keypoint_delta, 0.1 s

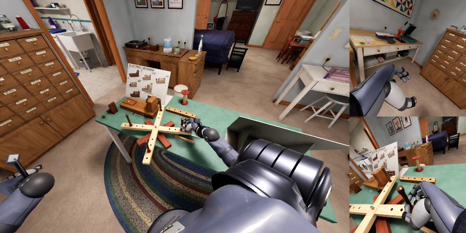R 36 559 471, -79 57 20, 24 0 97, 2, tips 18 34 106, 19 57 108, 6 45 64, -10 42 58, -22 41 52. L -607 503 179, -48 57 66, 81 0 59, 49, tips 15 -15 124, 24 -78 126, 6 -78 125, -10 -40 66, -21 -39 59. Base. Head -36 45. Camera 662, 0 71 71, 100 0 0

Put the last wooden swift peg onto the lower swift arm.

R500504500501501505499501496t500503498i501496498m500500500r500500500l500500500 L500500500496500497504500503t500500500i500500500m500500500r500500500l501500500 B500500500 E501500
